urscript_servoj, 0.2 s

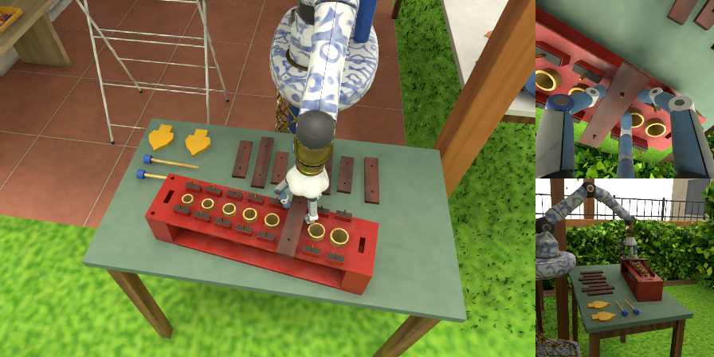R joints -10 44 -11 86 9 49 -85, 595 27 155, 2 -1 -100, 13 99 -1, 47, tips 0 -38 147, 23 16 145, -22 16 145. Torso joints 588. Base. Camera 1091 16 901, -60 -9 -79, -15 99 0
servoj([-0.1792, 0.7721, -0.1838, 1.5050, 0.1521, 0.8565, -1.4909])
rq_move(172)
set_thumb([0.000, -0.038, 0.147])
set_index([0.023, 0.016, 0.145])
set_middle([-0.022, 0.016, 0.145])
set_torso([0.588])
set_base([0.000, 0.000, 0.0000])

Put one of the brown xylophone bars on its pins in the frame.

servoj([-0.1795, 0.7673, -0.1841, 1.5042, 0.1510, 0.8613, -1.4901])
rq_move(162)
set_thumb([0.000, -0.040, 0.147])
set_index([0.027, 0.017, 0.145])
set_middle([-0.026, 0.017, 0.145])
